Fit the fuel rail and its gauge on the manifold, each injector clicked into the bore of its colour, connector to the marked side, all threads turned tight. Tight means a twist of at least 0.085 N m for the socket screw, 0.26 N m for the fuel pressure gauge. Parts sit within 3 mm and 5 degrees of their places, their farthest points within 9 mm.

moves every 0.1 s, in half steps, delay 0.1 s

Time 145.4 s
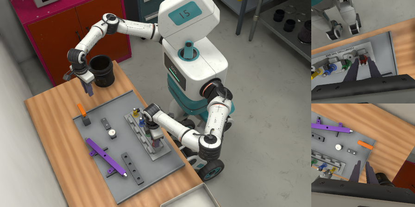C555 R404816490500600500428500569019e432762559 L486848435500600500538500408034e542768386

L499466498
L492440498500496500500
L482428496500492500516
L458454491500480500500
L435488486500468500500e460486518
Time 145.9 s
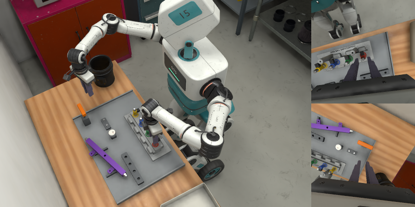C555 R404816490500600500428500569019e432762558 L484836435500600500541500409034e542764387

L424506483500464500500e450490521
L422508484500464500500
L424508483500464500500
L424508483499464503500
L424508483499464503500
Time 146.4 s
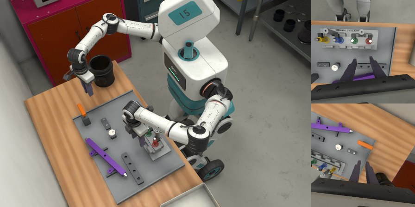C555 R404816490500600500428500569019e432762558 L467836431501600500566500425050e529762393

L422508484498464501500
L422508484498464501500
L424508483499464503500e447508536
L424508483499464503500e447508541
L423508481499464503500e445516544
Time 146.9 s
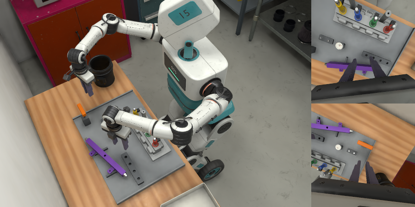C555 R404816490500600500428500569019e432762559 L444838426501600500589499455050e514765402

L427512483498464501500e445524549
L435516486498464501500e452524550
L453528490499464503500
L468538492499466503500
L483540494498472501500
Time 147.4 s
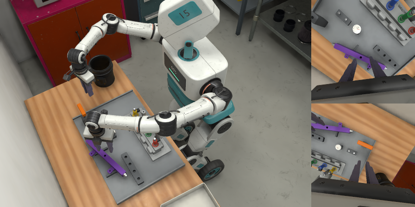C555 R404816490500600500428500569019e432762558 L426842422500600500599500488050e500771414

L492536498498472501500
L499522498501444502500
L500508500501416502500
L500502500500402500500
L501502502500406500500
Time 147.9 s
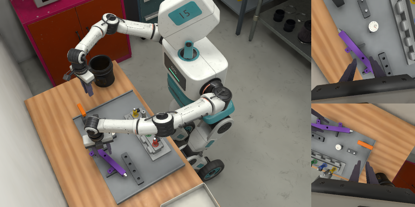C555 R404816490500600500428500569019e432762558 L423850421500600500593500536050e498775416

L500500500500442500500
L499500498500480500500
L500500500
hold
L500502500
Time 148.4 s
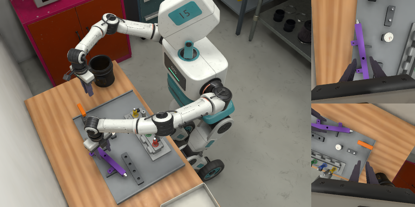C555 R404816490500600500428500569019e432762558 L423850422500600500568500573050e498774416

L500512500500500500500
L501524502
L499534503
L500540500
L500538500
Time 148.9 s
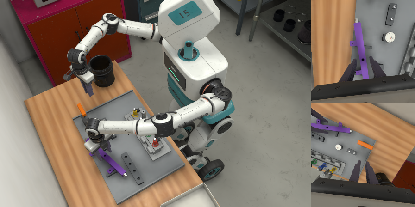C555 R404816490500600500428500569019e432762558 L423854422500600500568500573050e498777416

L500530500
L500516500
hold
hold
L500500500500500500465
hold
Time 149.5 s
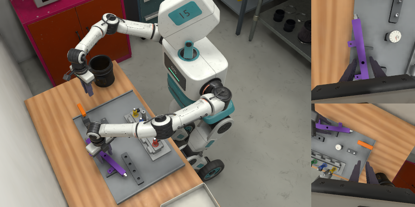C555 R404816490500600500428500569019e432762559 L423861422500600500568500573050e497780416

hold
hold
hold
hold
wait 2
L500484500
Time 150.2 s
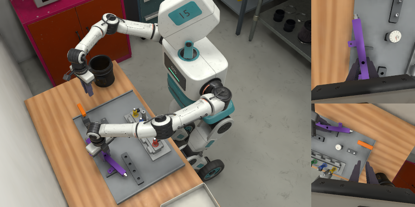C555 R404816490500600500428500569019e432762558 L423861422500600500568500573026e497780416

L500464500e502474503
L500434500
L504412503500498500500
L517406514500490500500
L531412524500482500500
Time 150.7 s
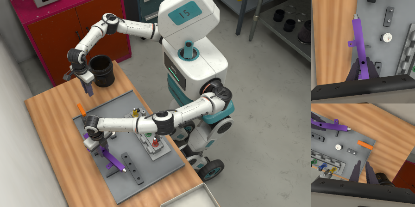C555 R404816490500600500428500569019e432762559 L424846422500600500567500574026e498773416

L546436534500474500500
L558462543500468500500
L565482546502466499500
L565490546502464499500e539462483
L564494545501464497500e535464490
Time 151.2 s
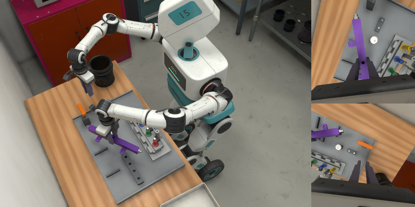C555 R404816490500600500428500569019e432762559 L439833433499600500544500590026e509759410

L563494547501464497500e532468491
L563492547502464499500e531468494
L564494545500464500500e530468497
L564494545500466500500e528468501
L563494547502466499500e526468506
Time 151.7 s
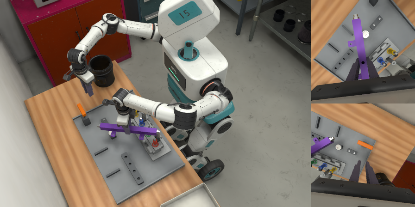C555 R404816490500600500428500569019e432762558 L456832445499600499511501599026e519749408

L563492547502464499500
L559494545501466497500
L547494536501474497500
L531496524500474500500
L517498511500448500500
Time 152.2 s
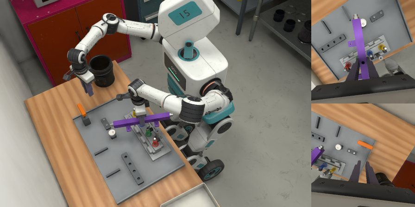C555 R404816490500600500428500569019e432762558 L471831457500600500481500598026e525741410

L506500503502418499500
L500500500502404499500e506470531
L498500501500402500500
L498500501498402501500
L500500500500402500500
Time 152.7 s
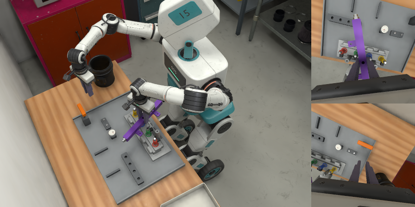C555 R404816490500600500428500569019e432762558 L473831458500600500416500554026e528733416

L500500500500402500500e503486521
L500500500500402500500e498498505
L500502500500402500500
L500502500500410500500
L500506500499444498500
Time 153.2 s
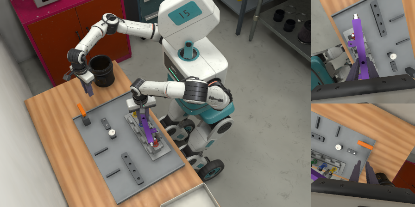C555 R404816490500600500428500569019e432762559 L473832457500600500407500464026e529729422

L500512500
L500516500500498500500
L502514499
hold
hold
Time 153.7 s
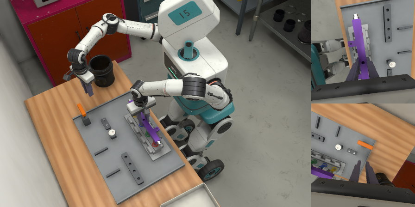C555 R404816490500600500428500569019e432762559 L473836457500600500414500449026e527728426

hold
L500504500500498500500
L500512500
L500514500
L501514502
L501512502
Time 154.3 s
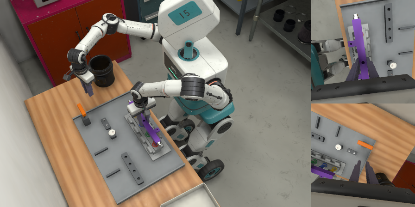C555 R404816490500600500428500569019e432762559 L473838457500600500414500448026e526728426

L500512500e493508495
L500508500
hold
hold
L500504500500500500524
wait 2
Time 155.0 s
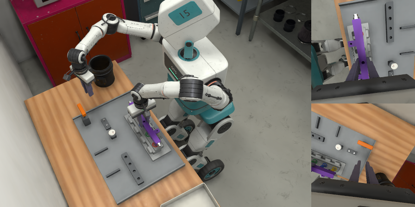C555 R404816490500600500428500569019e432762559 L473840458500600500414500448026e525729425

hold
hold
hold
L500500500
hold
hold
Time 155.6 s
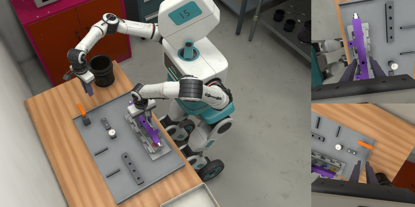C555 R404816490500600500428500569019e432762559 L473841458500600500414500448050e525730425

R505510493500502500500 L500486500
R512522484500504500500 L500466500
R524538473500506500500 L502440495
R533552461500510500500 L504424486500504500500
R538562454500512500500 L514434460500512500500
